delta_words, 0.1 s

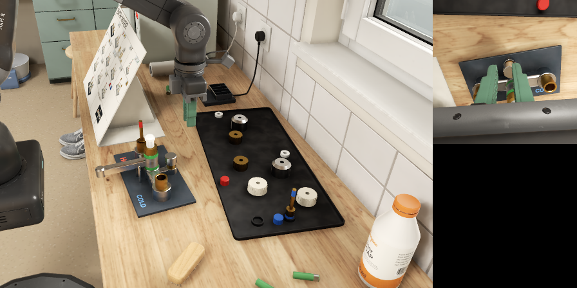R -45 513 860, -1 100 0, 32 0 -95, 18. Base. Camera 670, 2 56 83, 100 -4 0

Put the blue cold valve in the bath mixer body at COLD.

R right 47 down 6 near 21 cw 3 B500500500
